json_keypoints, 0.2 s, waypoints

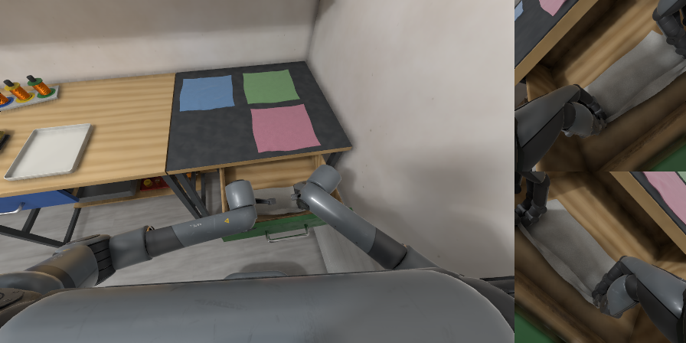R 404 -187 696, -38 -9 -92, 90 19 -39, 0, tips 17 39 121, 23 47 124, 6 46 122, -14 43 56. L 383 15 696, -36 -1 -93, -93 -4 36, 0, tips 17 -47 122, 25 -60 124, 6 -56 124, -14 -43 56. Base. Head -3 57. Camera 120 -4 1390, 54 -3 -84, -5 -100 0
{"right": {"points": [449.2, -177.2, 806.1, 394.7, -189.3, 699.5, 412.7, -185.5, 691.7], "thumb": [16.6, 39.0, 121.2], "index": [23.4, 46.6, 123.6], "middle": [5.6, 45.6, 122.5], "ring": [-13.6, 42.7, 56.1]}, "left": {"points": [425.6, 17.0, 808.0, 373.6, 14.9, 699.4, 392.3, 15.7, 692.3], "thumb": [17.2, -46.8, 122.5], "index": [24.7, -60.4, 123.9], "middle": [5.6, -55.8, 123.7], "ring": [-13.6, -42.7, 56.2]}, "base": [0.0, 0.0, 0.000], "head": [-0.051, 1.000]}

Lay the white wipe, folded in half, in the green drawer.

{"right": {"points": [450.4, -175.9, 798.6, 386.2, -189.8, 697.7, 403.4, -186.2, 688.2], "thumb": [20.0, 60.8, 110.8], "index": [22.4, 32.4, 116.7], "middle": [5.6, 35.9, 116.1], "ring": [-13.4, 42.0, 56.8]}, "left": {"points": [429.4, 16.3, 802.4, 368.5, 14.6, 698.5, 386.9, 15.4, 689.7], "thumb": [20.9, -73.1, 108.3], "index": [23.8, -46.9, 118.7], "middle": [5.6, -43.1, 117.1], "ring": [-13.4, -42.4, 56.3]}}
